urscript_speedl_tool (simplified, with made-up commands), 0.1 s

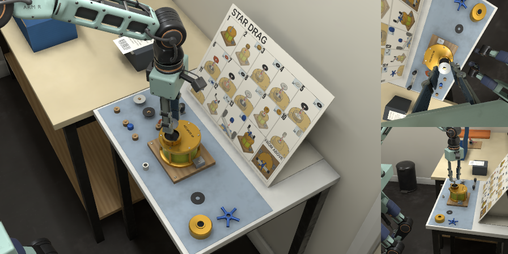R -37 912 803, 1 100 0, -33 0 -94, 36. Base. Camera 1857, 1 76 65, 100 -1 0

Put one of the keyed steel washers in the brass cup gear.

speedl(in_tool([0.000, 0.003, 0.054, 0.00, 0.00, 0.00]), a=5)
rq_move(197)
set_base([0.000, 0.000, 0.00])
